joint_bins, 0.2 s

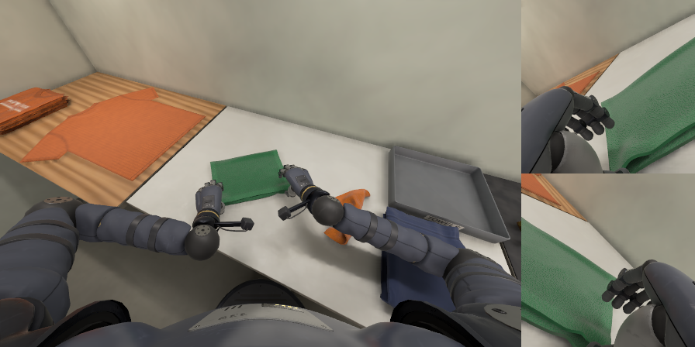R joints 27 45 -60 128 -7 -58 65, 486 -87 52, 42 19 -89, 85 25 46, 48, tips 14 15 124, 21 78 125, 4 78 125, -12 79 122, -28 81 109. L joints 56 42 -103 137 -16 -103 106, 427 135 49, 46 2 -89, -87 -18 -45, 48, tips 15 -15 124, 21 -78 125, 4 -79 125, -13 -78 122, -28 -81 109. Torso joints 662. Base. Head 0 52. Camera 126 0 567, 62 0 -78, 0 -100 0

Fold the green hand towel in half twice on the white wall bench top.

135 120 128 125 139 114 124 128 128 128 128 128 128 128 128 128 128 128 128 128 128 128 128 138 140 129 129 139 155 118 129 128 128 128 128 128 128 128 129 128 128 128 128 128 128 128 128 128 128 128 128 128
